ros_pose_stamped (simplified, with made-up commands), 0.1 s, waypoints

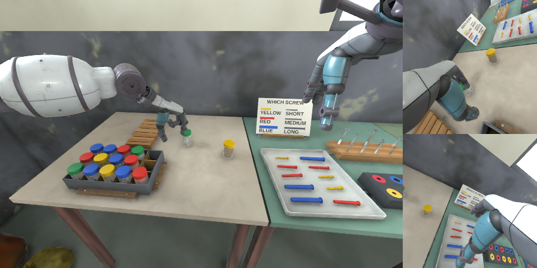R 670 -116 306, 0 0 -100, 100 0 0, 119, tips 21 -14 152, 30 130 154, 6 130 155. L 728 304 108, -2 -1 -100, -85 52 1, 39, tips 21 -17 153, 21 -99 155, 9 -54 93. Camera 260 28 457, 79 27 -55, 32 -95 0
right_pose: {position: {x: 0.6697, y: -0.1162, z: 0.3056}, orientation: {x: 0.707, y: 0.707, z: 0.000, w: 0.000}}
right_gripper: {position: 0.1190}
right_thumb: {thumb_x: 0.0213, thumb_y: -0.0136, thumb_z: 0.1519}
right_index: {index_x: 0.0299, index_y: 0.1296, index_z: 0.1536}
right_middle: {middle_x: 0.0057, middle_y: 0.1303, middle_z: 0.1545}
left_pose: {position: {x: 0.7281, y: 0.3037, z: 0.1079}, orientation: {x: 0.489, y: -0.872, z: -0.002, w: 0.009}}
left_gripper: {position: 0.0389}
left_thumb: {thumb_x: 0.0210, thumb_y: -0.0173, thumb_z: 0.1533}
left_index: {index_x: 0.0214, index_y: -0.0986, index_z: 0.1546}
left_middle: {middle_x: 0.0086, middle_y: -0.0544, middle_z: 0.0927}

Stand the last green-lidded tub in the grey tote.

right_pose: {position: {x: 0.6701, y: -0.1150, z: 0.3059}, orientation: {x: 0.707, y: 0.707, z: 0.000, w: 0.000}}
right_thumb: {thumb_x: 0.0212, thumb_y: -0.0135, thumb_z: 0.1519}
right_index: {index_x: 0.0300, index_y: 0.1295, index_z: 0.1536}
right_middle: {middle_x: 0.0057, middle_y: 0.1302, middle_z: 0.1545}
left_pose: {position: {x: 0.7964, y: 0.2938, z: 0.1028}, orientation: {x: 0.491, y: -0.871, z: 0.000, w: 0.004}}
left_gripper: {position: 0.0393}
left_thumb: {thumb_x: 0.0211, thumb_y: -0.0170, thumb_z: 0.1533}
left_index: {index_x: 0.0214, index_y: -0.0988, index_z: 0.1546}
left_middle: {middle_x: 0.0086, middle_y: -0.0541, middle_z: 0.0923}
